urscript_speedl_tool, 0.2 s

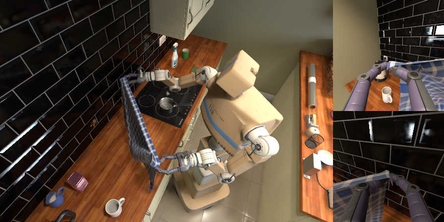R -255 784 915, -99 15 -1, -1 1 100, 0, tips 0 -4 146, 0 6 147. L -18 792 336, -98 -3 -22, -22 -1 98, 0, tips 0 4 146, 0 -6 147. Camera 2165, 2 77 64, 100 -3 0

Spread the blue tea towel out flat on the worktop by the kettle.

speedl(in_tool([-0.048, 0.151, -0.113, -0.13, -0.19, 0.02]), a=5) # right
rq_move(255) # right
set_thumb([0.000, 0.000, 0.000]) # right
set_index([0.000, 0.000, 0.000]) # right
speedl(in_tool([-0.060, 0.114, -0.126, -0.49, 0.11, -0.06]), a=5) # left
rq_move(255) # left
set_thumb([0.000, 0.000, 0.000]) # left
set_index([0.000, 0.000, 0.000]) # left
